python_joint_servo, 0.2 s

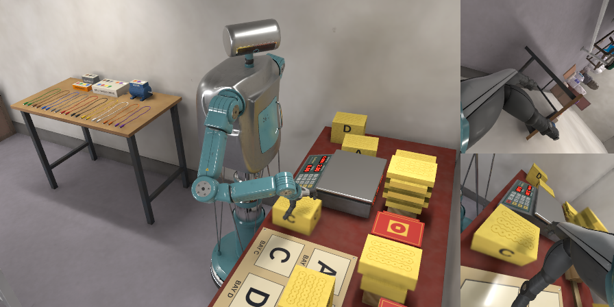R joints 2 44 -8 116 71 -75 -47, 349 -247 921, 0 1 -100, 35 94 1, 96, tips 16 -36 106, 22 129 107, 4 130 108. L joints -10 12 -123 28 112 -49 14, -379 237 739, -92 2 39, 39 1 92, 96, tips 15 12 123, 21 -106 124, 4 -106 125. Torso joints 400. Base. Camera 692 -1350 1933, -42 73 -54, 89 46 -7
right.servo_j([0.034, 0.767, -0.145, 2.027, 1.240, -1.307, -0.812])
right.gripper.move(0.096)
right.move_thumb(0.016, -0.036, 0.106)
right.move_index(0.022, 0.129, 0.107)
right.move_middle(0.004, 0.130, 0.108)
left.servo_j([-0.169, 0.212, -2.144, 0.484, 1.956, -0.853, 0.247])
left.gripper.move(0.096)
left.move_thumb(0.015, 0.012, 0.123)
left.move_index(0.021, -0.106, 0.124)
left.move_middle(0.004, -0.106, 0.125)
torso.move(0.400)
base.move(0.000, 0.000, 0.000)

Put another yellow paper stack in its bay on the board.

right.servo_j([0.083, 0.718, -0.280, 2.059, 1.199, -1.337, -0.852])
left.servo_j([-0.169, 0.211, -2.143, 0.483, 1.957, -0.853, 0.246])
